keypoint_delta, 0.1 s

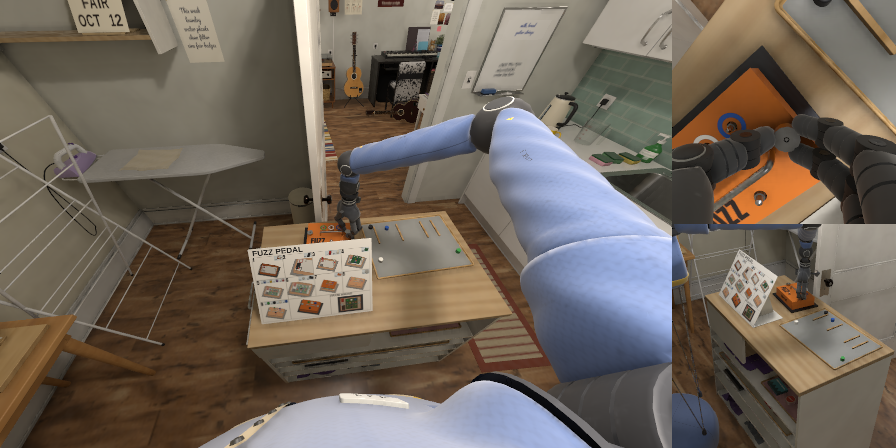R 51 786 694, 0 100 0, 74 0 -67, 13, tips 0 -19 174, 15 17 176, -15 16 176. Base. Camera 866, 0 73 68, 100 0 0

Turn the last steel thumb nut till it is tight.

R501501500517499497483499504t500512495i500491497m500489497 B500500500
